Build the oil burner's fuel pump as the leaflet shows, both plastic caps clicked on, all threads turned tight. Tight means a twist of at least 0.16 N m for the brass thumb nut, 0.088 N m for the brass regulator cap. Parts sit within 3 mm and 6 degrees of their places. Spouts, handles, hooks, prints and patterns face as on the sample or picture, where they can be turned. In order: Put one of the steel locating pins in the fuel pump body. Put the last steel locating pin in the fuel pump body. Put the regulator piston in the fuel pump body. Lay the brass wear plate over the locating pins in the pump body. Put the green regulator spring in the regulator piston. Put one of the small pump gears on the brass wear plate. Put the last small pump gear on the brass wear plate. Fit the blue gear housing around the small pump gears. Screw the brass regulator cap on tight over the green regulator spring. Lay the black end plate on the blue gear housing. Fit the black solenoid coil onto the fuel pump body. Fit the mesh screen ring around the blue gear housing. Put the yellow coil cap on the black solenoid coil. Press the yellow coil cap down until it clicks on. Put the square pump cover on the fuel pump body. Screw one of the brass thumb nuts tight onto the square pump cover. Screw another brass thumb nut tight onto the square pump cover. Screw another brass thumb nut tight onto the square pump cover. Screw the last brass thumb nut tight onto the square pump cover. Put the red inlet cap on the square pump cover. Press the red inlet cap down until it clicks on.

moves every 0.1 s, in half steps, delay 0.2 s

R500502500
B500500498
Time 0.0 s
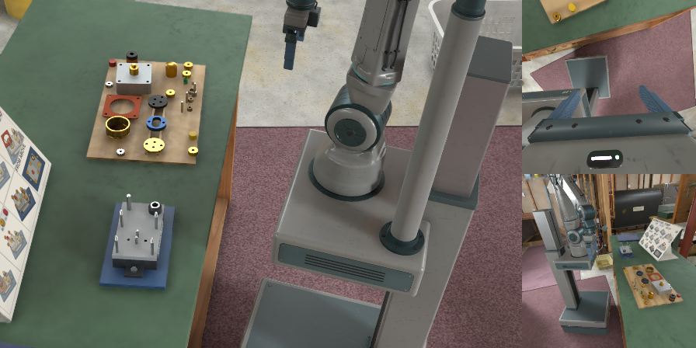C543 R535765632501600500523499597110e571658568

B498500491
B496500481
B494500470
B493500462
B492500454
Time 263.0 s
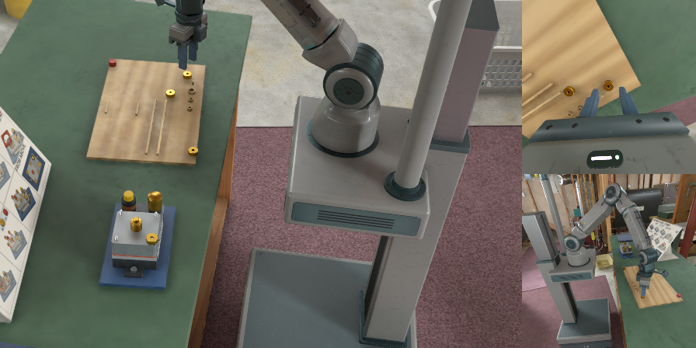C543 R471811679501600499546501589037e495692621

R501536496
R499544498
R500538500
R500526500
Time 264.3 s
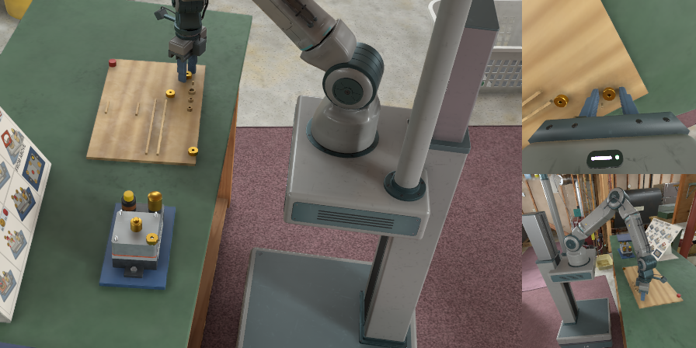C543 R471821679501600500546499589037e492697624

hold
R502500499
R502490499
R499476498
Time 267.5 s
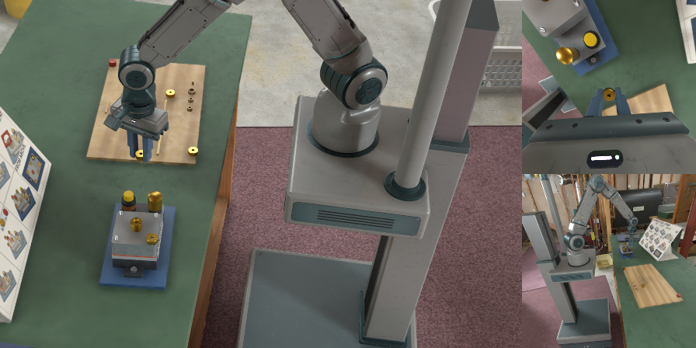C543 R454795566500600501407500536021e516675573

R487498405500460500500
R486498407500462500500
R487502417500466500500e492520467
R489504429498470501500e493518469
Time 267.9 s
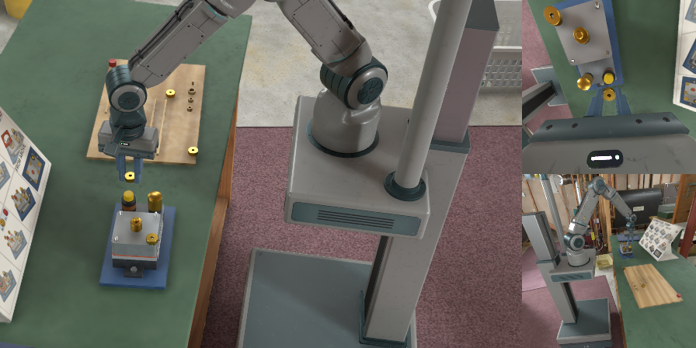C543 R451793547500600501400500509021e515677568

R494510447498478501500e494516477
R495510468500484500500
R496510484500492500500
R498506494500496500500
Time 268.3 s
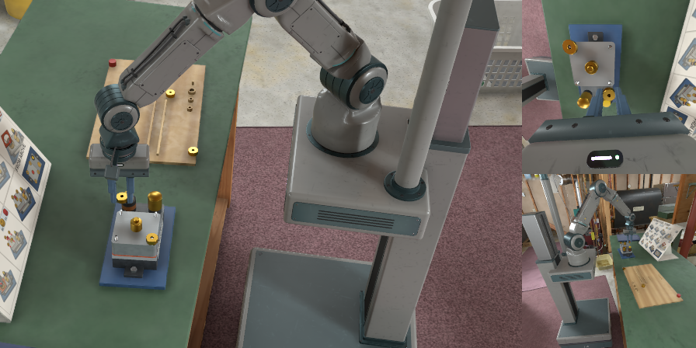C543 R449794534500600501401500490021e513681561

R500504500
hold
hold
R500510500
R501516502503500501500
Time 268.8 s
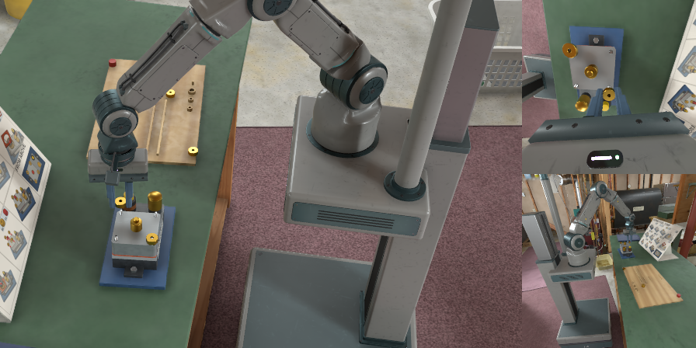C543 R449795533500600501401500487021e512683560

R501518502
R500514500
R498514501
R498514501
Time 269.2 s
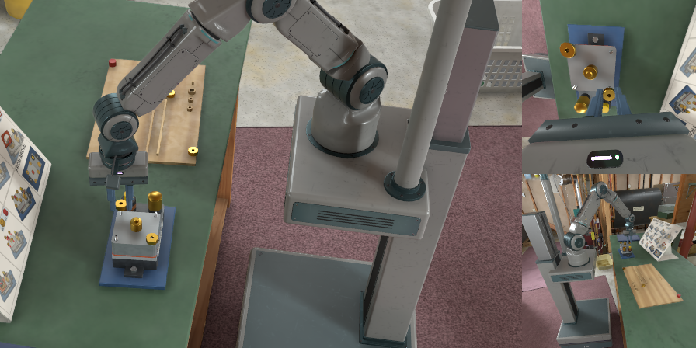C543 R449797533500600502401500487021e511684559

R500514500
R503514501
R501510502
hold
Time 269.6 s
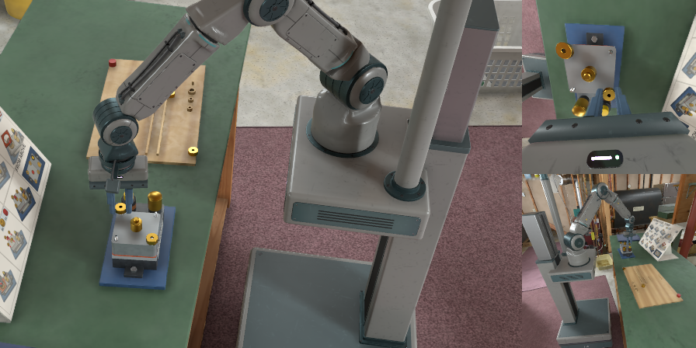C543 R448800533500600502401500487021e510685559

hold
R500506500501546497500
R500506500501590497500
R500506500501614497500
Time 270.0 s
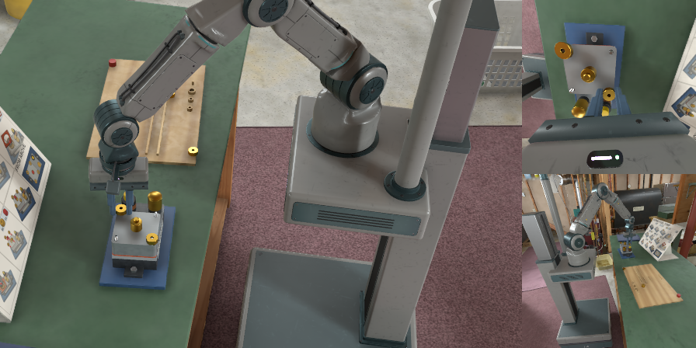C543 R448800533500600502401500489021e510685559

R500506500499618498500
R500506500499618498500e517510464
R500506500499618498500
R500506500499618498500
